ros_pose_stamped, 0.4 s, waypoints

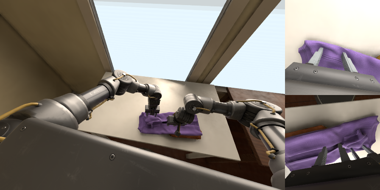R 391 -126 108, 7 11 -99, -20 98 9, 36. L 467 28 18, -8 -1 -100, 19 -98 0, 60. Base. Head 14 54. Camera 120 18 788, 56 14 -81, 25 -97 0
right_pose: {position: {x: 0.3914, y: -0.1258, z: 0.1082}, orientation: {x: -0.098, y: 0.993, z: 0.049, w: 0.042}}
right_gripper: {position: 0.0359}
left_pose: {position: {x: 0.4668, y: 0.0279, z: 0.0184}, orientation: {x: 0.995, y: 0.096, z: -0.038, w: 0.002}}
left_gripper: {position: 0.0600}
base: {forward: 0.0000, left: 0.0000, turn_left: 0.000}
head: {pan: 0.249, tilt: 0.950}

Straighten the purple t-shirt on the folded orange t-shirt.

right_pose: {position: {x: 0.3645, y: -0.0558, z: 0.0947}, orientation: {x: -0.098, y: 0.992, z: 0.060, w: 0.051}}
left_pose: {position: {x: 0.4670, y: 0.0279, z: 0.0177}, orientation: {x: 0.995, y: 0.096, z: -0.038, w: 0.001}}
